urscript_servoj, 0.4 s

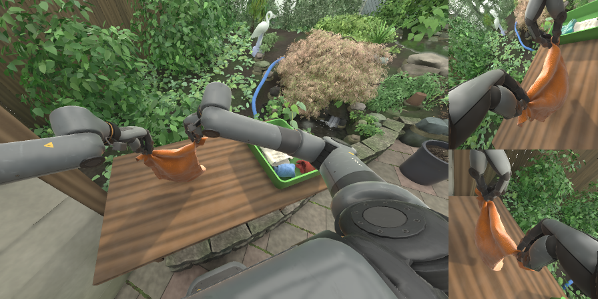R joints 46 49 -42 123 48 -81 41, 553 -65 288, -1 0 -100, 89 46 -1, 1, tips 18 42 122, 25 59 124, 6 59 124, -13 54 121. L joints 98 79 -104 126 71 -35 42, 557 120 278, 0 0 -100, -80 59 0, 0, tips 16 -49 120, 24 -55 124, 6 -56 123, -13 -52 121. Torso joints 707. Base. Camera 125 -26 681, 64 -23 -73, -33 -94 0
servoj([0.7981, 0.8584, -0.7300, 2.1480, 0.8429, -1.4076, 0.7178]) # right
rq_move(253) # right
set_thumb([0.018, 0.042, 0.122]) # right
set_index([0.025, 0.059, 0.124]) # right
set_middle([0.006, 0.059, 0.124]) # right
set_ring([-0.013, 0.054, 0.121]) # right
servoj([1.7127, 1.3736, -1.8183, 2.1940, 1.2366, -0.6156, 0.7415]) # left
rq_move(255) # left
set_thumb([0.016, -0.049, 0.120]) # left
set_index([0.024, -0.055, 0.124]) # left
set_middle([0.006, -0.056, 0.123]) # left
set_ring([-0.013, -0.052, 0.121]) # left
set_torso([0.707])
set_base([0.000, 0.000, 0.0000])

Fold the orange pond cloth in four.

servoj([0.6803, 0.9907, -0.6152, 2.2773, 0.9250, -1.3806, 0.6553]) # right
rq_move(255) # right
set_thumb([0.020, 0.061, 0.113]) # right
set_index([0.024, 0.046, 0.119]) # right
set_middle([0.006, 0.053, 0.121]) # right
set_ring([-0.013, 0.055, 0.121]) # right
servoj([1.7080, 1.3343, -1.7855, 2.2720, 1.1347, -0.6706, 0.8893]) # left
set_thumb([0.020, -0.062, 0.113]) # left
set_index([0.023, -0.043, 0.119]) # left
set_middle([0.006, -0.051, 0.121]) # left
set_ring([-0.013, -0.053, 0.121]) # left
set_base([0.000, 0.000, -0.0001])
